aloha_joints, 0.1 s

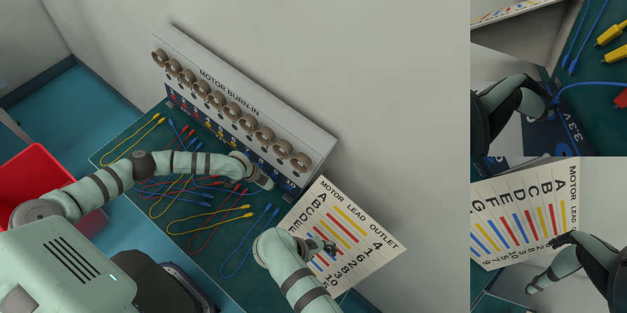R joints 126 73 -114 129 -151 111 -140, 460 -298 284, -10 -56 -82, 98 -18 0, 81, tips 13 -10 103, 18 89 104, 3 90 105. L joints 70 20 -58 61 73 -46 -34, 642 -37 66, 51 5 -86, -10 100 1, 2, tips 13 -29 104, 14 -48 105, 5 -38 53. Torso joints 227. Base. Camera 227 -186 1075, 36 27 -89, 66 -75 4
[1.214, 0.341, -1.009, 1.056, 1.279, -0.802, -0.592, 0.02, 0.013, -0.029, 0.104, 0.014, -0.048, 0.105, 0.005, -0.038, 0.053, 2.207, 1.280, -1.989, 2.243, -2.628, 1.945, -2.435, 1.00, 0.013, -0.010, 0.103, 0.018, 0.089, 0.104, 0.003, 0.090, 0.105, 0.227, 0.000, 0.000, 0.000]

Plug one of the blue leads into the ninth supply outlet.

[1.218, 0.333, -1.006, 1.033, 1.314, -0.800, -0.642, 0.00, 0.017, -0.050, 0.095, 0.018, -0.027, 0.094, 0.005, -0.038, 0.053, 2.207, 1.280, -1.989, 2.244, -2.629, 1.945, -2.435, 1.00, 0.013, -0.010, 0.103, 0.018, 0.089, 0.104, 0.003, 0.090, 0.105, 0.227, 0.000, 0.000, 0.000]
